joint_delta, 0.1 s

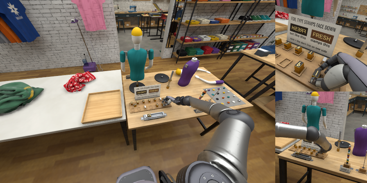R joints 87 71 53 70 -1 -31 -48, 522 -359 32, 5 61 -79, 100 -9 0, 9, tips 13 23 105, 13 53 106, 6 36 63, -9 34 55. Torso joints 788. Camera 128 -24 663, 67 -19 -72, -27 -96 0

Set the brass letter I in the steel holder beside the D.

R500500500500500500500491t502518494i503484494m500500497r500500497
